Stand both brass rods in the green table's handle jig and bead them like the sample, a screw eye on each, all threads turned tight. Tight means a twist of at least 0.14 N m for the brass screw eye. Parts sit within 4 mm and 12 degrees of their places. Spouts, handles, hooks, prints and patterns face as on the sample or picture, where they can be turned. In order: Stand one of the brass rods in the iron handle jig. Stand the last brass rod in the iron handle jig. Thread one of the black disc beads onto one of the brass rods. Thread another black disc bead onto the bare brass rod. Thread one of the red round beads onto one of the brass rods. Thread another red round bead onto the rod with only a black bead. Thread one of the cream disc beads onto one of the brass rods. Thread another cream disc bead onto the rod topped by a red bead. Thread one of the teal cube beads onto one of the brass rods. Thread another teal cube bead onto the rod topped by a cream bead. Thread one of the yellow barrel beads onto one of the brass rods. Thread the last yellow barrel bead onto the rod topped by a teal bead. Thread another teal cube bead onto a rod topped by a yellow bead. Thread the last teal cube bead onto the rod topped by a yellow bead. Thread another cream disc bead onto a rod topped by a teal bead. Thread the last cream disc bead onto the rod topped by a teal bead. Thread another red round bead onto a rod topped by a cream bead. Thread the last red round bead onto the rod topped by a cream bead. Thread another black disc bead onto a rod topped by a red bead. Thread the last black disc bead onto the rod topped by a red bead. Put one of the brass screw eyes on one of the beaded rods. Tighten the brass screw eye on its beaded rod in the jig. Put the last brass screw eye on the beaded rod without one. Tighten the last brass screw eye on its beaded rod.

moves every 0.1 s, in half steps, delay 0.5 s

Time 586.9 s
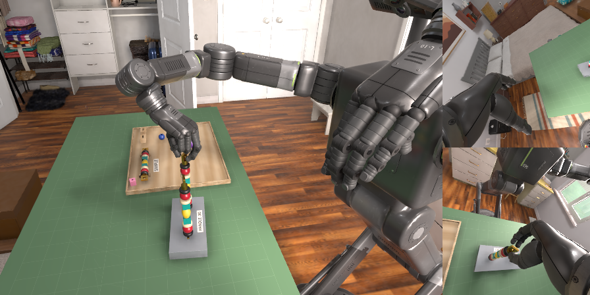C530 R476609426500600500595500469016t515530624i524563626m506561626r490540566l479539560e498567489 L545553332500600500590500543096t515512623i521394624m504394625r487393622l472396602e616543294

R502500502500576500500t500505498e522496567
R502500504500602500500t502514495i498495498m499494497r500500498l500501498
R502500504500616500500t503522491i497491496m498490494r500500497l501500497
R500500502498622500500t503523491i497490496m499489494l501500497e549494596
R500498500498622500500t503523491m499488494r500500497l501501497
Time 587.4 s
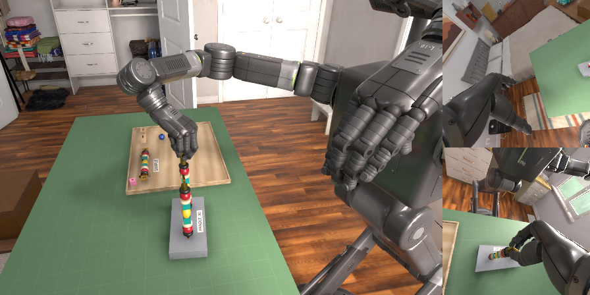C530 R476609425500600500592500461003t515535625i524553626m507553626r490540566l479539560e498567491 L545553332500600500590500543096t515512623i521394624m504394625r487393622l472396602e616543294

R500498498498618500500i498490496r500500497l501500498e546478565
R502498498498606502500r500500497l500500498
R502498498498598502500r500500497l500500498
R500498500498594500500
R500498500500594500500r499501498l500501498e506474500
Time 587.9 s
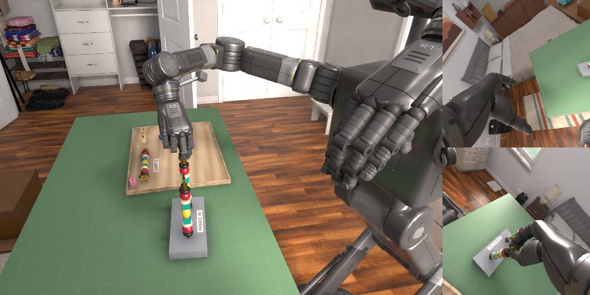C530 R476609426500600501529501404000t515537624i523552625m507552625r490540563l479539557e506567509 L546553333500600500590500543096t515512623i521394624m504394625r487393622l472396602e616543294

R498498500500594500500
R498498498500598500500e485458464
R498498498500602500500r500501498l500501499
R498498500500610500500e468448421
R500498500500618500500
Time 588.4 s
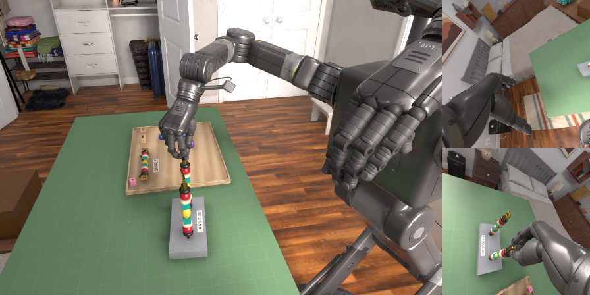C530 R476609426500600500448500415000t515536624i524551625m504552625r491540559l479540553e514562520 L546553333500600500590500543096t515512623i521394624m504394625r487393622l472396602e616543294

R500498500500616500500r500502499e465452395
R500498500502602500500
R500496500502570500500
R500498500502536500500
hold
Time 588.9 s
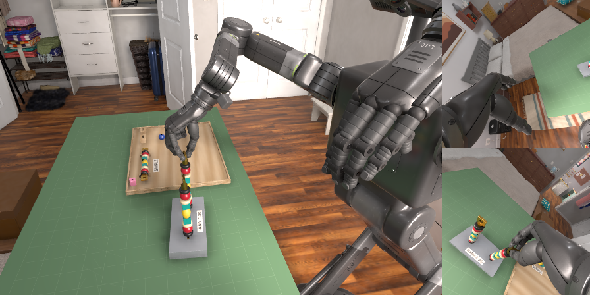C530 R476609426500600500402500482000t515536624i524551625m504552625r490541556l478541551e510553511 L546553333500600500590500543096t515512623i521394624m504394625r487393622l472396602e616543294

hold
hold
R502498502t503523490i497489495
hold
Rt501512496i498495498m501494497
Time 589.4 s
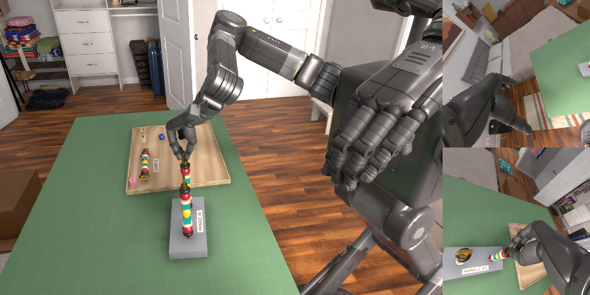C530 R475609425500600500409500542000t515536624i524551625m504552625r490543556l478541551e504546493 L545553332500600500590500543096t515512623i521394624m504394625r487393622l472396602e616543294

R500496502498498500500t500501500i499501500m500500501
R500496502498492500500t500499500i500501500m500501500
R500496502500486500500t500499500i500502500m499502500
R502498500500468500500t500499500i500502500m499502499
R502498500500442500500t500498500i500503500m499503500e516512555
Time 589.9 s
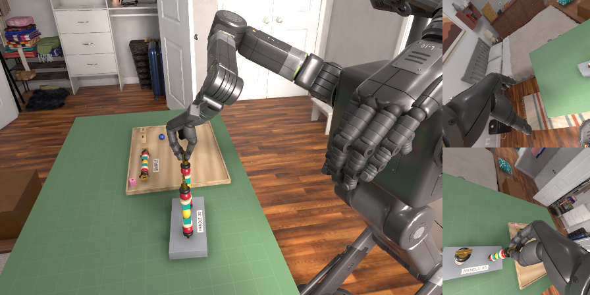C530 R476609426500600500409500542000t514536624i525551625m504552625r490543556l478541551e504546493 L546553332500600500590500543096t515512623i521394624m504394625r487393622l472396602e616543294

R500500502500414500500t500493500i500510500m500510500r500498504l500499502
R500500502500392500500t501488500i500515500m501515500r500499504l500498505
R502498502500386500500i499514500m502513500r500498507l500499504e537544597
R502498502498388500500t501495500
R500498500498394500500r500499505l501500502
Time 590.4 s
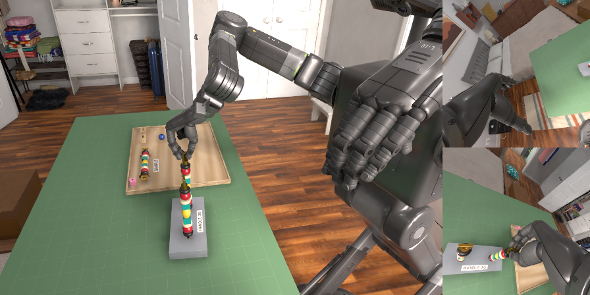C530 R476609425500600500404500528006t514533625i524554625m504555626r490543556l478541551e505547495 L546553332500600500590500543096t515512623i521394624m504394625r487393622l472396602e616543294

R500498500498400500500r500500502
R500498500498406500500r500500502l500500502
R500498500498406500500l500500502
R500500500500404500500e482534487
R500500500500402500500
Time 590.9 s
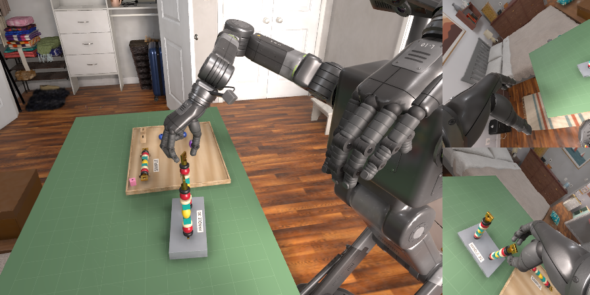C530 R476609426500600501417501445034t515522625i524571625m506571626r490540563l478540556e512555515 L546553333500600500590500543096t515512623i521394624m504394625r487393622l472396602e616543294

R500500500500394500500l500499501
R500498500500388500500
R502498500500380500500e451506416
R502500500500376500500
R502500500500376500500
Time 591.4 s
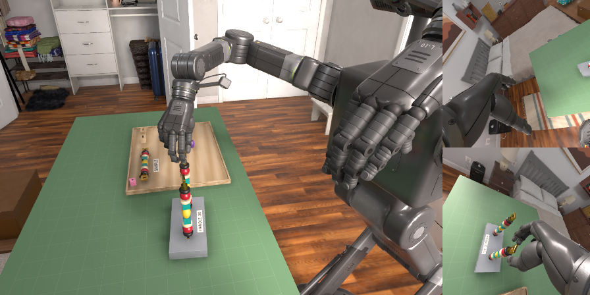C530 R476609426500600500481500402034t515522625i524571625m506571626r490540566l478540559e513563519 L546553333500600500590500543096t515512623i521394624m504394625r487393622l472396602e616543294

R502498500500380500500e463496395
R502498500500414500500
R502498502500458500500
hold
R500498504
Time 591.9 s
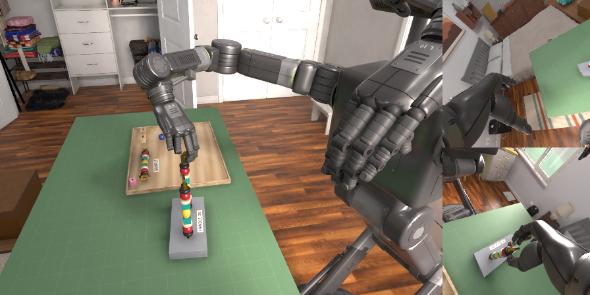C530 R476609426500600500569500428034t515522625i524571625m506571626r490540566l478539560e503567504 L546553333500600500590500543096t515512623i521394624m504394625r487393622l472396602e616543294

hold
hold
R500498500502502500500t500506500i500495500m501495500
R500498500502506500500m501494500
Rt500506500i500495500m500494500
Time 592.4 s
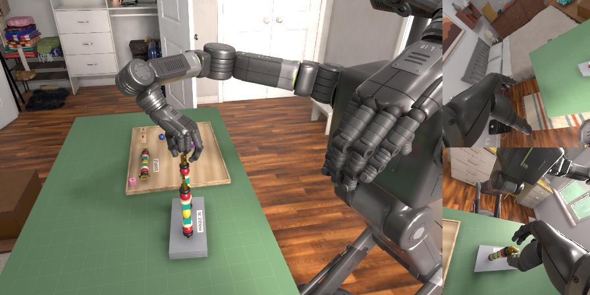C530 R476609426501600499595499468034t515522625i524571625m506571626r490540566l478539560e498567490 L545553332500600500590500543096t515512623i521394624m504394625r487393622l472396602e616543294

Rt500505500i500495500m500494500
Rt500505500i500495500m500494500
Rt500505500i500495500m500494500
Rt500505500i500495500m500494500
R500500500500502502500t499505500i500494500m500494500
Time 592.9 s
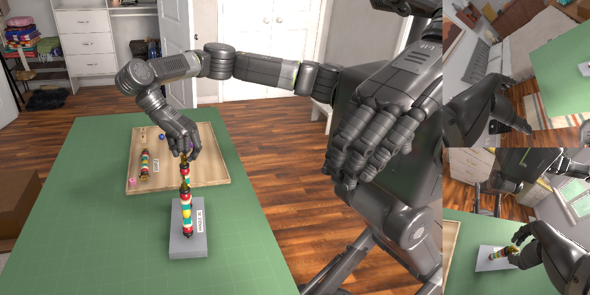C530 R476609426501600501594500466024t515527625i524567625m507566626r490540566l478539560e498567489 L545553332500600500590500543096t515512623i521394624m504394625r487393622l472396602e616543294

R502500502500514502500t499506500i500494500m500493500
R504500502500530500500t500506499i500494499m500495499
R504500502498562500500t500501500i500494500m500499499
R502500502498590500500t501510497i499497499m499494497r500500499l501500499e529500581 Le500500500
R502500504500612500500t502519493i498494497m499490495r500500497l501500497
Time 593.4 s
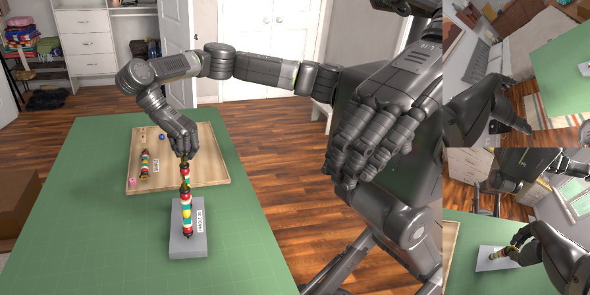C530 R476609426500600501594500465008t516535625i524559626m506557626r490540566l478539560e498567489 L545553332500600500590500543096t515512623i521394624m504394625r487393622l472396602e616543294

R502498502500618500500t503526489i498492495m499486493
R502498500498620500500r500500497l501500497e551490590
R500498500498618502500i498490496r500500497l501501497
R500496500498610502500r500500497e542476555
R502496498498602500500m496486493r500500497l500500498
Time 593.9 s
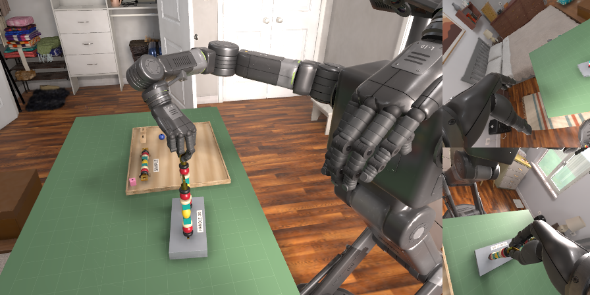C530 R476609425500600501569500428002t514537625i524553626m506554626r490540565l479539559e501567499 L545553332500600500590500543096t515512623i521394624m504394625r487393622l472396602e616543294

R502496498498596500500r500500497l500500498
R500498498500596500500
R500498500500596500500e498470488
R500496500500598500500r499501498l500501499e489458470
R500496500500600500500
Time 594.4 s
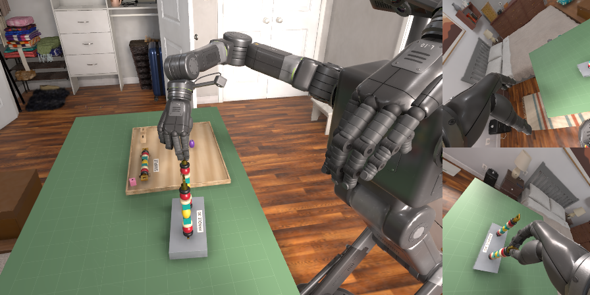C530 R476610426500600501481501402000t516538625i524553625m509553626r490540560l479540554e512564518 L546553333500600500590500543096t515512623i521394624m504394625r487393622l472396602e616543294

R498496498500606500500e470452431
R498498498500614500500t503524490r500502499l500501499
R498498500500616500500e465450397
R498498500500604500500
R500498500502582500500
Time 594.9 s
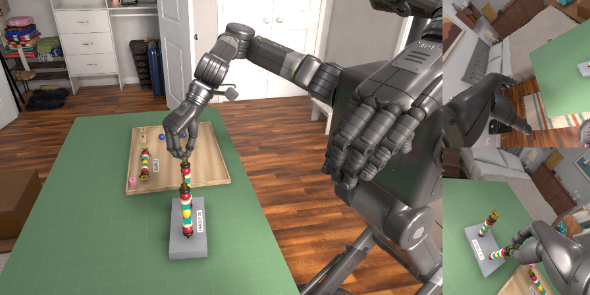C530 R476609426500600500417500445000t516538625i524553625m509553626r490540557l479540552e514558518 L546553333500600500590500543096t515512623i521394624m504394625r487393622l472396602e616543294

R502498500502548500500
hold
hold
hold
hold
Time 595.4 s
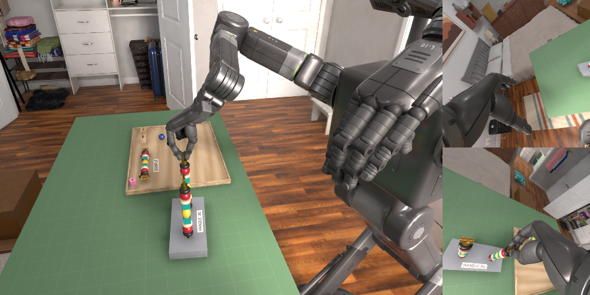C530 R476609426500600499404500529000t516538625i524553625m509553626r490542556l478541551e506548499 L546553332500600500590500543096t515512623i521394624m504394625r487393622l472396602e616543294

hold
R500498500500498500500t502516494i498494498m497490495
R500498502500496500500t500504499i500499499m499498499
R500498502500488500500t500499500i500501500m500501500
R500498502500478500500t500499500i500501500m501502500
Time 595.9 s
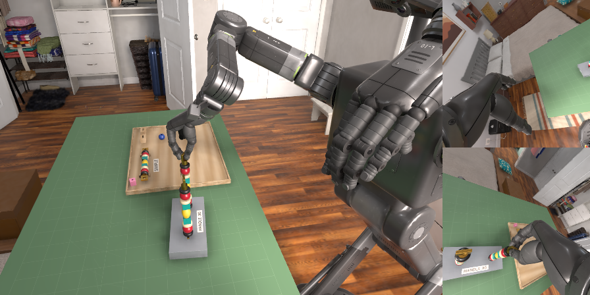C530 R476609426500600500409500542000t516538625i524553625m509553626r490542556l478541551e504546493 L546553333500600500590500543096t515512623i521394624m504394625r487393622l472396602e616543294

R500498502498454500500t500499500i500502500m501502500
R502498502498430500500t500498500i500502500m500502500e520520567
R502498502500404498500t500494499i500507499m500508499r500499502l500499501
R502498502500392500500t499488499i500513499m499512499r500497503l501497503
R502498502500390500500t499487499i499515500m498514499r500499506l501498505e535546587
R502498502498394500500t499492500i499509501m498509500r500499504l500499503
